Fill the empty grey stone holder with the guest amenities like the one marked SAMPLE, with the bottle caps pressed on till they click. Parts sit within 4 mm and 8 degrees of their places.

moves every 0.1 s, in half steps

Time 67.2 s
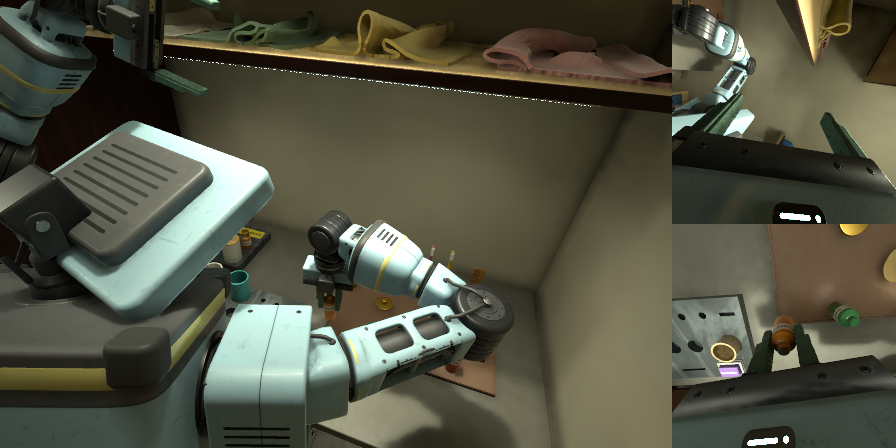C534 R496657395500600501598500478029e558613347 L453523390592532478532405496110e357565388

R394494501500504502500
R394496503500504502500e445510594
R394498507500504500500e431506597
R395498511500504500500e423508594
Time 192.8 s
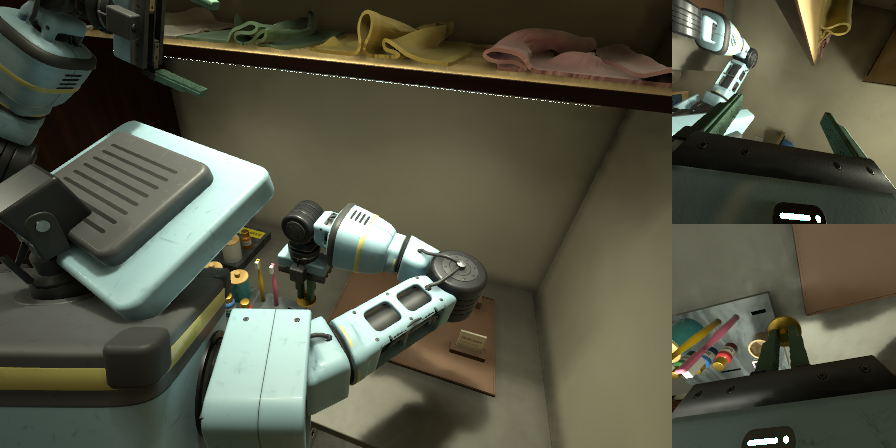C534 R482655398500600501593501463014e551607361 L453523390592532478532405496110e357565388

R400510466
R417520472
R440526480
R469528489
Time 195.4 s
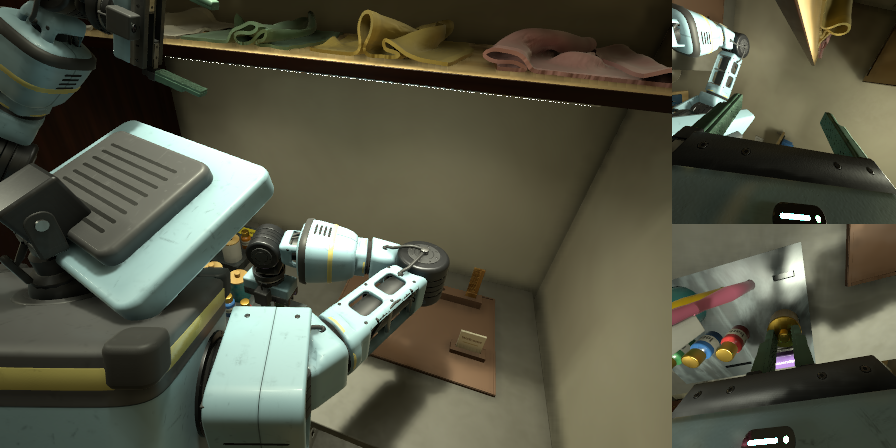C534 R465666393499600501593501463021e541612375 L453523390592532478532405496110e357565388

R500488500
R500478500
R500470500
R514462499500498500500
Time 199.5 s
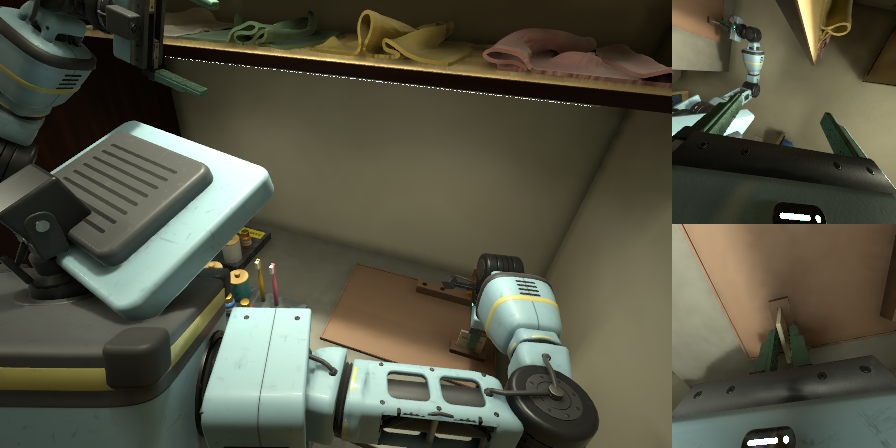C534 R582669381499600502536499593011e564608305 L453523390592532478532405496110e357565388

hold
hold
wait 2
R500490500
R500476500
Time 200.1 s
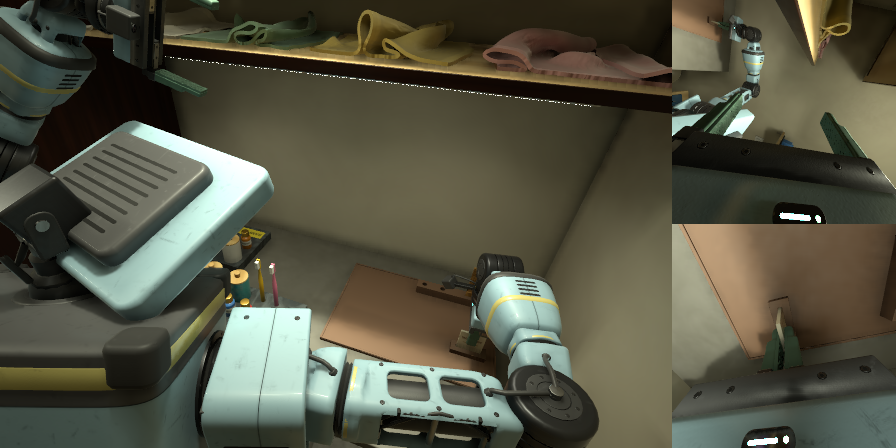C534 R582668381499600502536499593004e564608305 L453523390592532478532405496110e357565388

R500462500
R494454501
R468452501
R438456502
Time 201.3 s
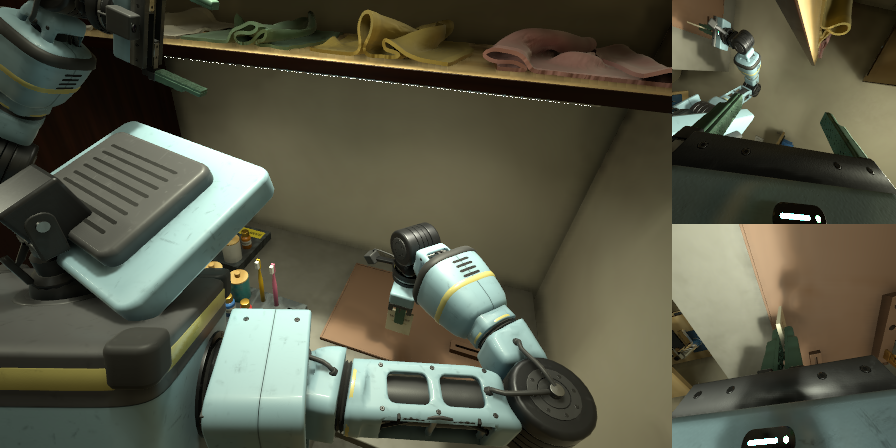C534 R538653382500600504536496593004e564607309 L453523390592532478532405496110e357565388

R392500505502500502500
R392500505502500502500
R392498505504500502500
R392500505
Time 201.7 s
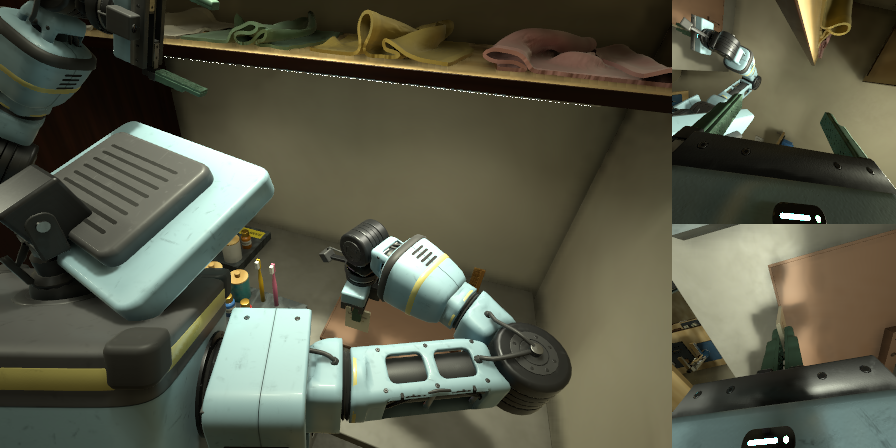C534 R511653383500600507536494593004e564607324 L453523390592532478532405496110e357565388

R392500505502502500500e485494606
R392500505502502500500e473490613
R392498507504500500500e462490618
R390502507e446492624
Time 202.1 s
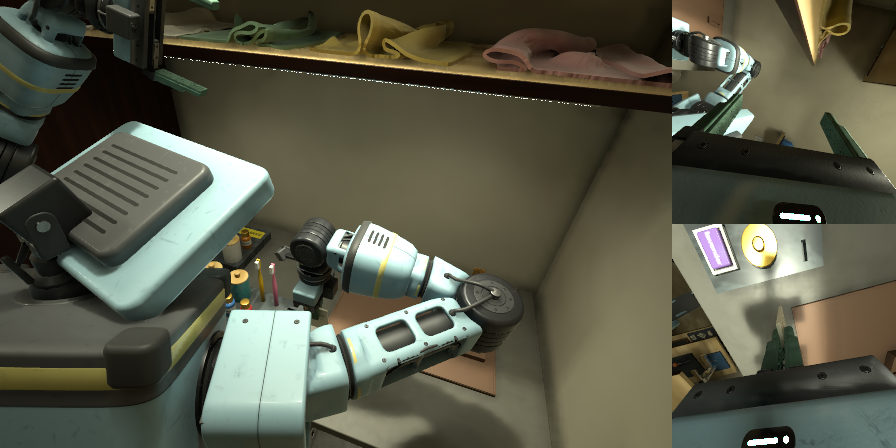C534 R488653384501600509537492593004e558606349 L453523390592532478532405496110e357565388

R392502505502500500500e432492623
R392504503504502502500e423492614
R392506503e410494608
R392506503502500500500e398494603
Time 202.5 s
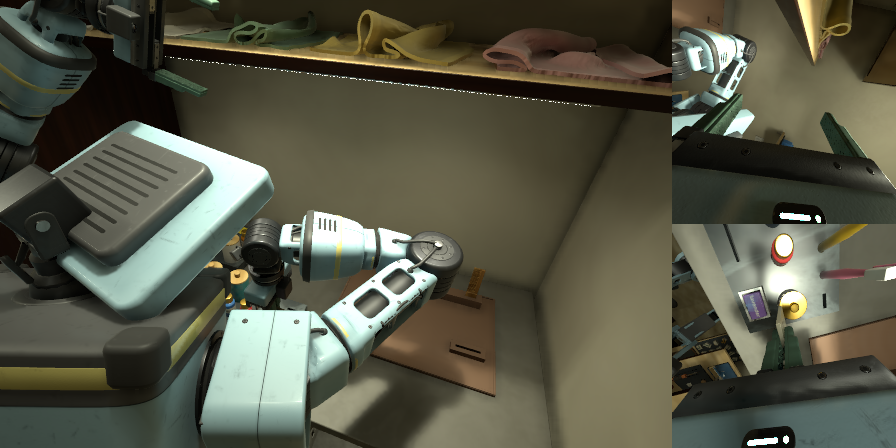C534 R464654385500599510537490592004e541604374 L453523390592532478532405496110e357565388

R392510505502500500500e391498591
R392514505e391504577
R398522504502500502500e392510561
R408528503e398512546
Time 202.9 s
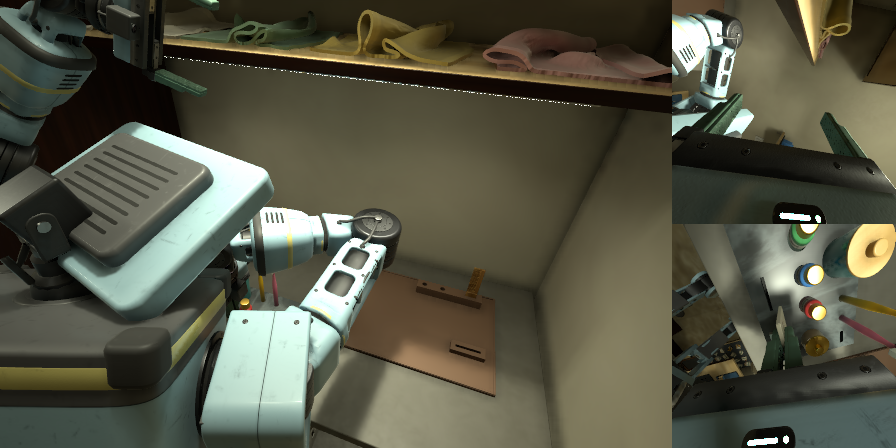C534 R441657386501599511537489592004e517605392 L453523390592532478532405496110e357565388

R436530502
R466530501
R488518501
R498506500502500500500
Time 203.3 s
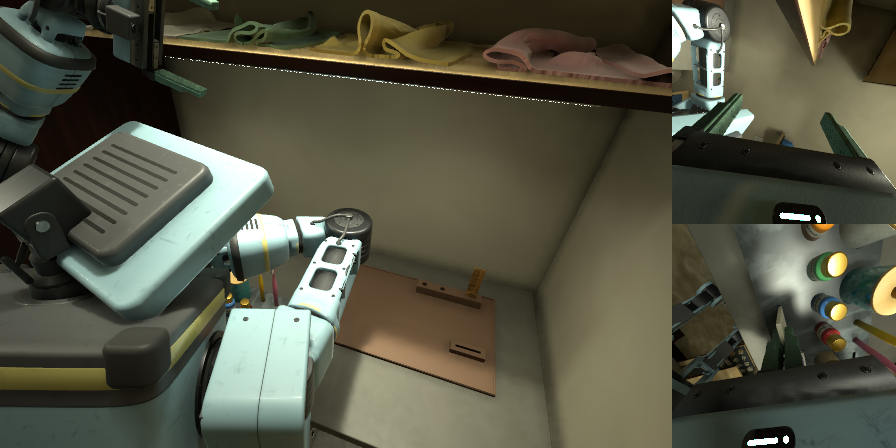C534 R432662386500599511537489592004e507608396 L453523390592532478532405496110e357565388

R500500500
hold
hold
R502504500
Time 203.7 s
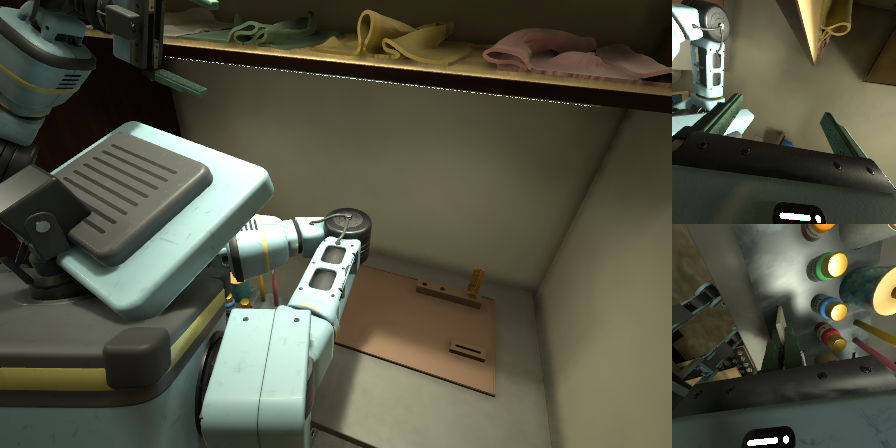C534 R432662386500599512537488592004e507608396 L453523390592532478532405496110e357565388

R502508498
R500510498
R500510498
R502508496
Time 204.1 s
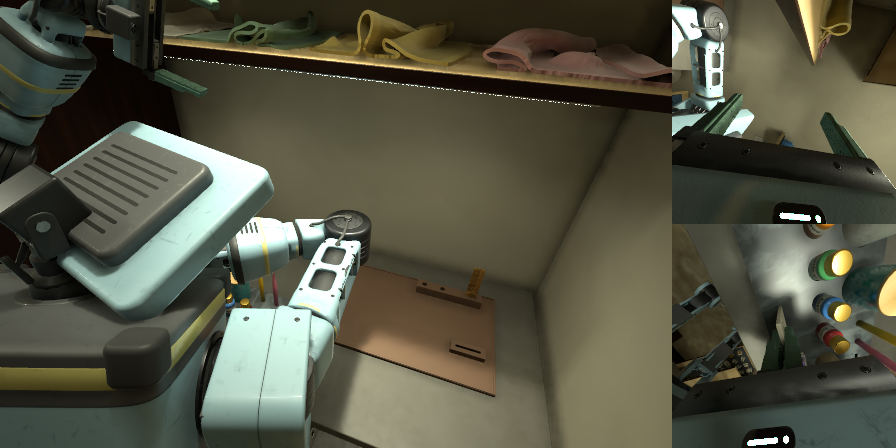C534 R432664386500599512537488592004e507609396 L453523390592532478532405496110e357565388

R503504494
R505506493496498502500
R504506498490500503500
R502508500486500501500
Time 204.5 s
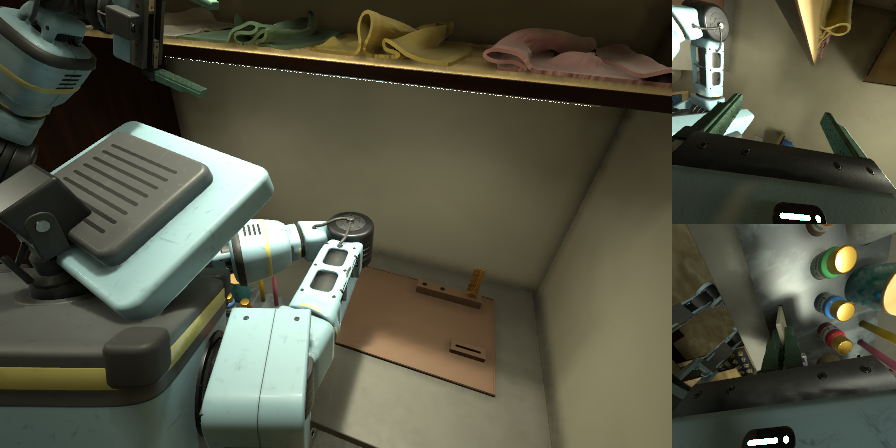C534 R432665385499599512537489592004e509610395 L453523390592532478532405496110e357565388

R502508502484500500500
R500508502484500502500
R500510502488500501500
R500512502
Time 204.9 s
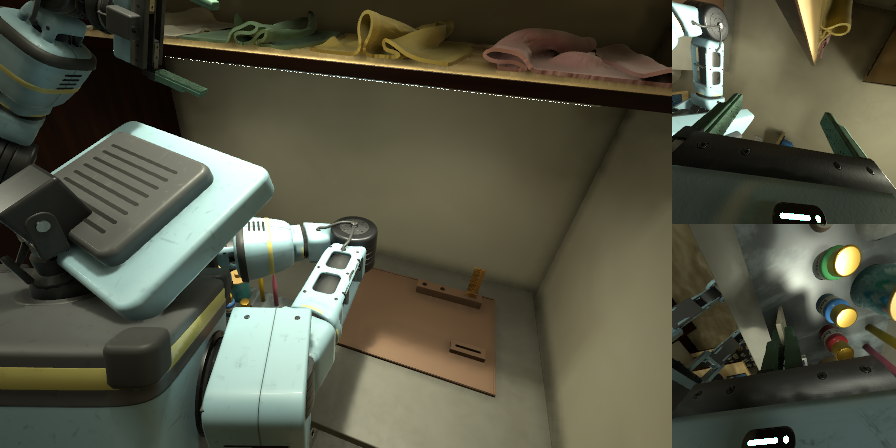C534 R433666386498600502537499593004e510612395 L453523390592532478532405496110e357565388

R500512500
R500512500498500498500
R500512500
R500510500
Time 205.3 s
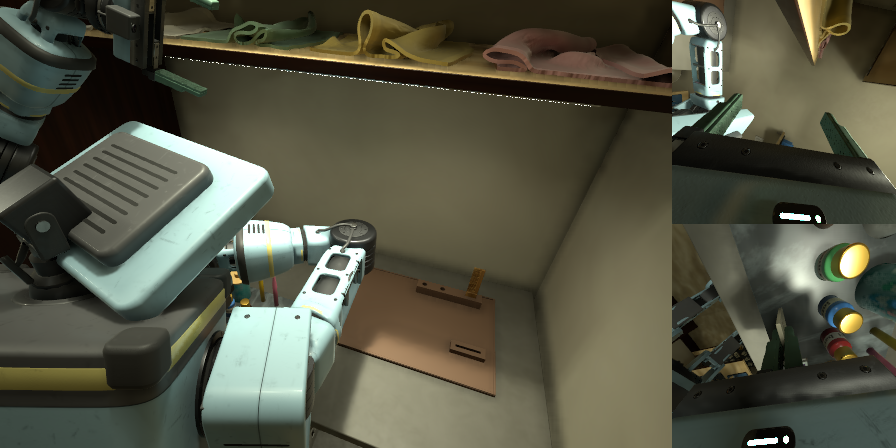C534 R432669387499600500537500593004e510614395 L453523390592532478532405496110e357565388

hold
hold
R500500500
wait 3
R500500500500500500510
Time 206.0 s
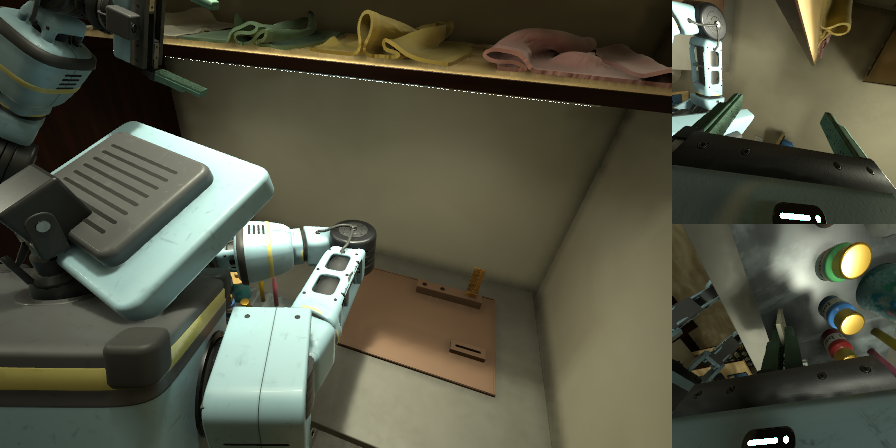C534 R432669387499600500537501593004e510614395 L453523390592532478532405496110e357565388

R500500500500500500507
hold
hold
R500496500
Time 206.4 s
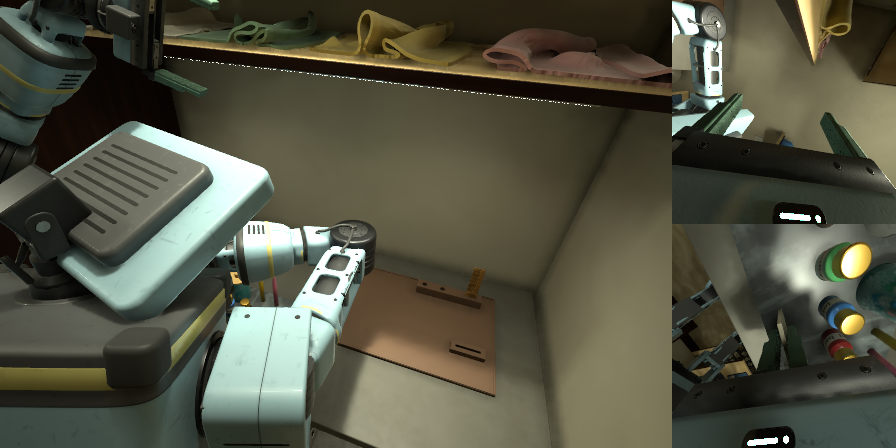C534 R432669387499600500537501593011e510614395 L453523390592532478532405496110e357565388

R500486500
R500474500
R500460500
R504446502
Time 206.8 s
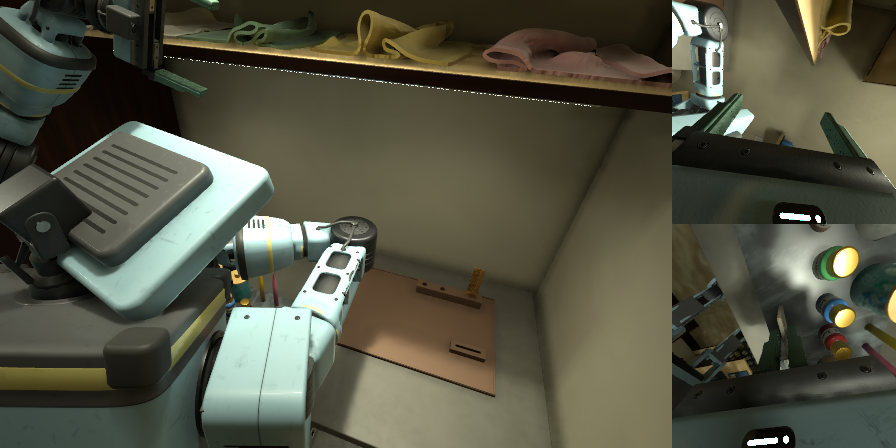C534 R433664387498600500537501593011e510611395 L453523390592532478532405496110e357565388

R517430504500502500500
R535422509500506500529
R560426512500510500500
R582440516500516500500
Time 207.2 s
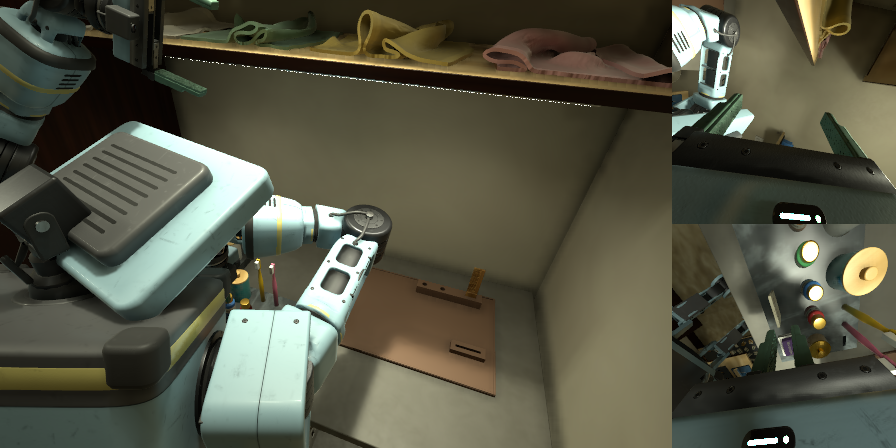C534 R440648388498600500541500591028e517603391 L453523390592532478532405496110e357565388

R594454519500520500500e591476445
R601466522498522500500
R603476522498524498500
R605484522500526498500
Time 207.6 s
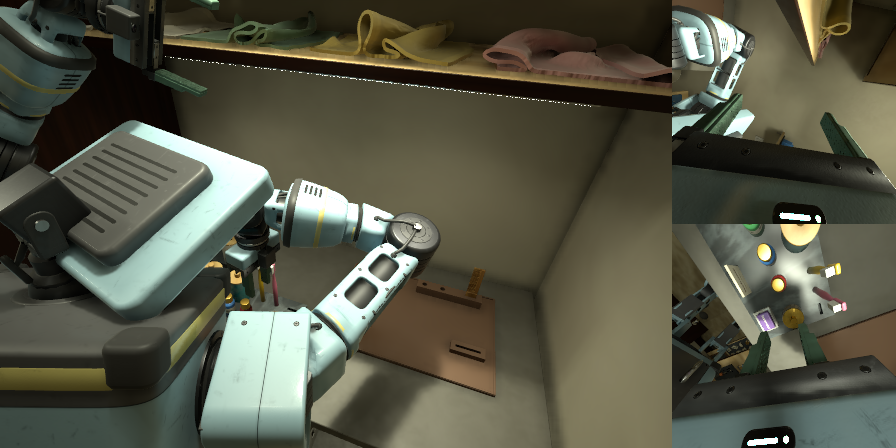C534 R458641392498600500553501585040e536600378 L453523390592532478532405496110e357565388

R605486522500530500500
R607490521500532500500
R607494521500532498500
R605498524500534498500
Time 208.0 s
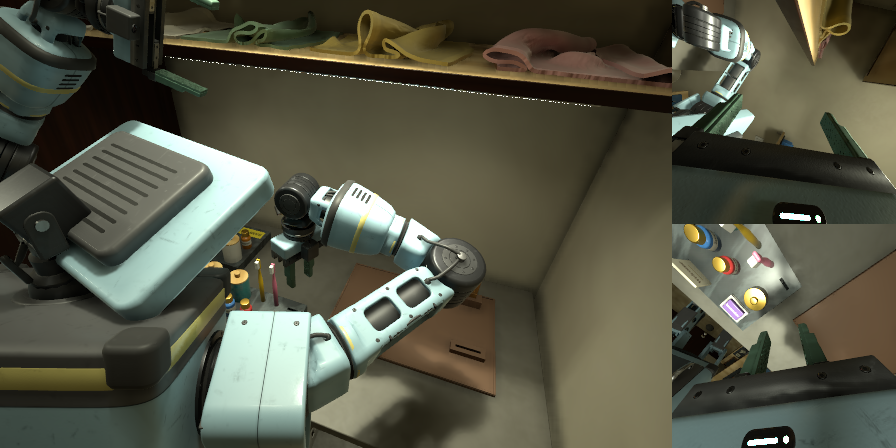C534 R484638397498600501573501569040e551602362 L453523390592532478532405496110e357565388

R605500524500534498500
R607500523500536500500
R607500521502536500500
R607500521500536498500
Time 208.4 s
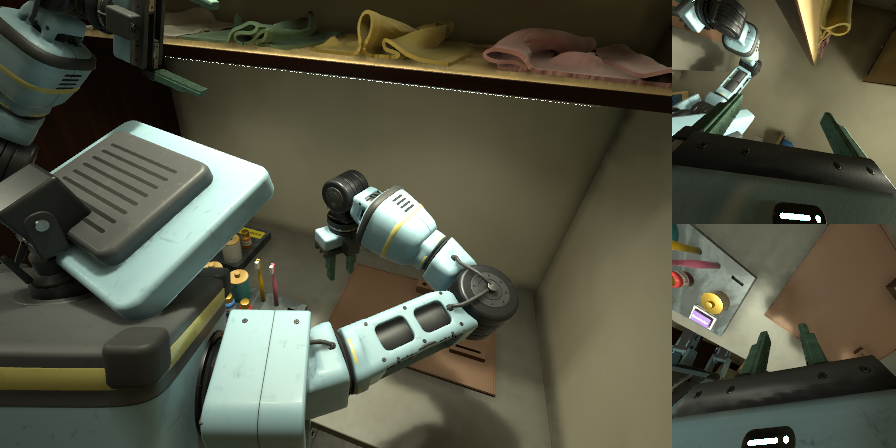C534 R504638402498600501587501550040e558604347 L453523390592532478532405496110e357565388

R605500522500536498500
R605500524500536498500
R607500523500536498500
R607500523500536500500e508496479
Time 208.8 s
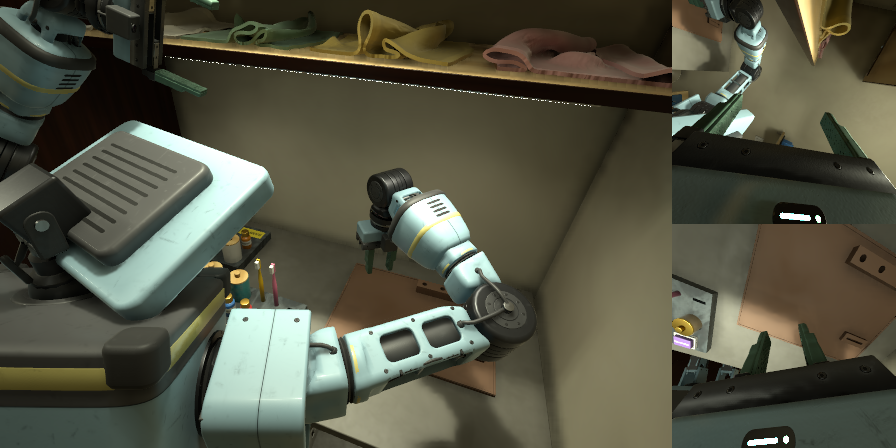C534 R527638407499600501597501525040e561605340 L453523390592532478532405496110e357565388

R607502523502536500500e506494483
R605500524502534498500
R607502521500532498500
R605502524500530498500
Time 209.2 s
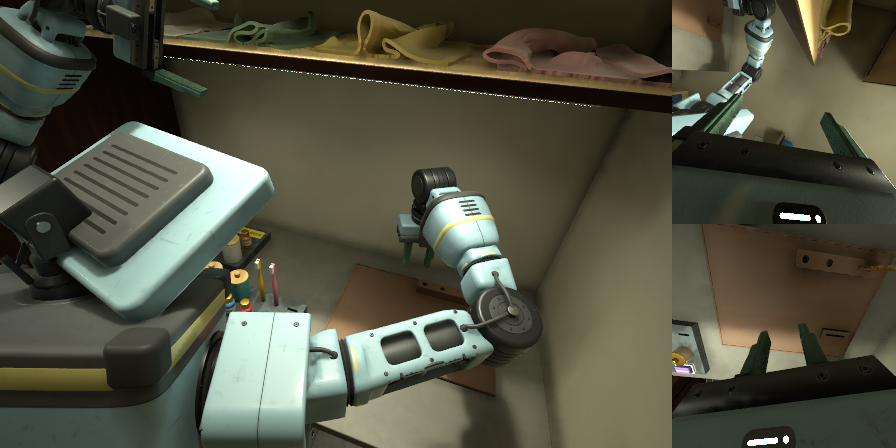C534 R553638412499600501600501497040e562605338 L453523390592532478532405496110e357565388

R605504524500530498500
R605506524500528498500
R607508523502524498500
R603510524502522498500
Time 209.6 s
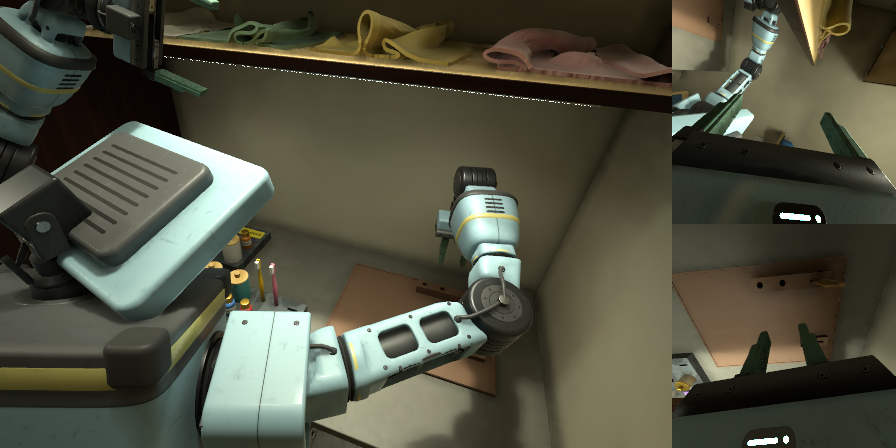C534 R576640416499600501597501476040e560605344 L453523390592532478532405496110e357565388

R595514523500518498500
R583518522500514498500e474484561
R558520516502510498500e478490544
R533520511
